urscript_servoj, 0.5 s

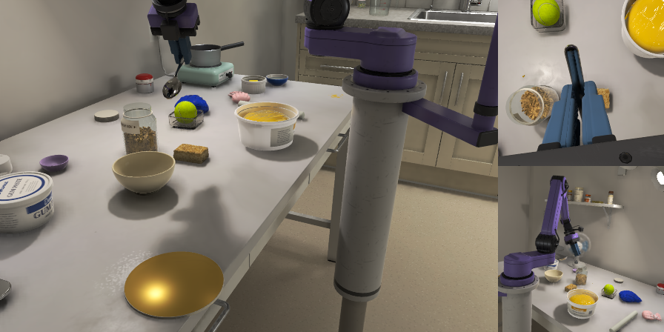R joints 48 -33 21 118 -34 54 -52, 354 -266 247, -23 -40 -89, -87 49 0, 10. Camera 573 745 462, -32 -84 -43, -94 35 0
servoj([0.8307, -0.5812, 0.3587, 2.0663, -0.5861, 0.9455, -0.9030])
rq_move(228)

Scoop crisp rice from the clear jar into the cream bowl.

servoj([0.7732, -0.4341, 0.5883, 1.7117, -0.6756, 1.2747, -0.7832])
rq_move(255)
